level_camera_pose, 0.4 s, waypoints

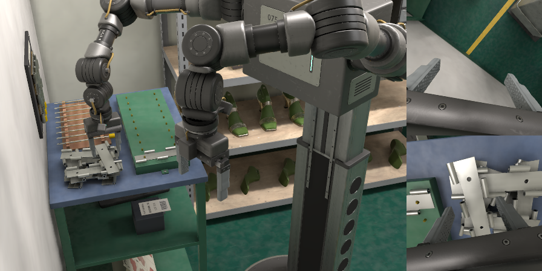R -339 1012 1507, 0 100 0, -92 0 -39, 71. L -17 690 909, 0 100 0, 66 0 -75, 110. Base. Camera 1105, -1 54 84, 100 2 0
R415753627500600500408500461071 L496672477500600500566500425110 B500500500

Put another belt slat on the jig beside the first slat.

R415760627500600500408500461071
